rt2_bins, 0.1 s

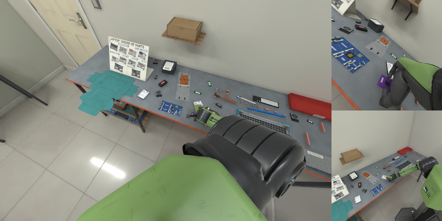R 326 -418 55, 2 -2 -100, 73 -69 2, 19, tips 17 23 106, 17 69 108, 6 44 69, -10 41 62. Base. Camera 108 -37 766, 44 -27 -86, -53 -85 0

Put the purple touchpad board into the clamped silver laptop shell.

0 126 125 130 127 127 132 213 128 128 128 128 128 128 128 128 128 128 128 128 128 128 128
